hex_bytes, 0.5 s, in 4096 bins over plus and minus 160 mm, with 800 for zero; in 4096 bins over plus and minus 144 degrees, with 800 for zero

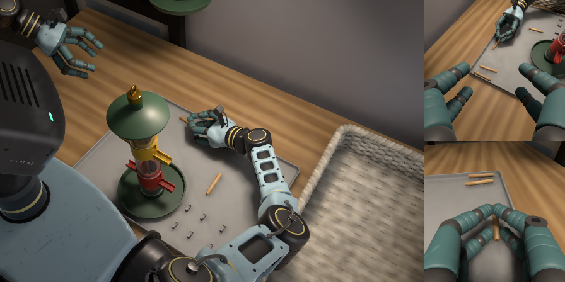R -32 939 741, -72 36 60, 64 1 77, 0, tips 18 -8 131, 19 5 131, -19 14 132, -19 -8 131. L -289 755 794, 78 62 -8, -10 0 -99, 60, tips 19 38 131, 19 -38 131, -19 -38 131, -19 38 131. Base. Camera 970, 1 81 59, 100 -1 0

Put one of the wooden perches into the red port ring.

9B26A960D81B7F8834FFF8008008008008008008007FD7F38008008007FF7FA801800800800769800800800800800800800800800800800800800800800
